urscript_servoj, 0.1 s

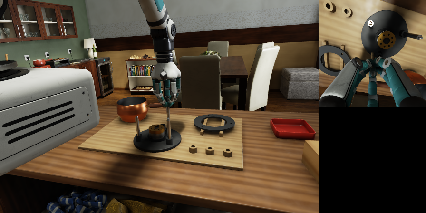R joints -6 47 92 0 41 -56, 639 61 146, 0 -1 -100, 47 88 -1, 6, tips 0 -10 146, 11 -3 146, 7 10 146, -7 9 147, -10 -3 147. Torso joints 856. Base. Camera -24 -320 393, 80 50 -32, 51 -86 -7
servoj([-0.1044, 0.8145, 1.6043, -0.0069, 0.7218, -0.9721])
rq_move(245)
set_thumb([0.000, -0.010, 0.146])
set_index([0.011, -0.003, 0.146])
set_middle([0.007, 0.010, 0.146])
set_ring([-0.007, 0.009, 0.147])
set_little([-0.010, -0.003, 0.147])
set_torso([0.856])
set_base([0.000, 0.000, 0.0000])

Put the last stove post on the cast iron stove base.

servoj([-0.1479, 0.8436, 1.5628, 0.0017, 0.7321, -0.9353])
rq_move(249)
set_thumb([0.000, 0.006, 0.136])
set_index([-0.010, 0.003, 0.131])
set_middle([-0.006, -0.009, 0.131])
set_ring([0.008, -0.010, 0.131])
set_little([0.013, 0.004, 0.130])
set_base([0.000, 0.000, 0.0001])
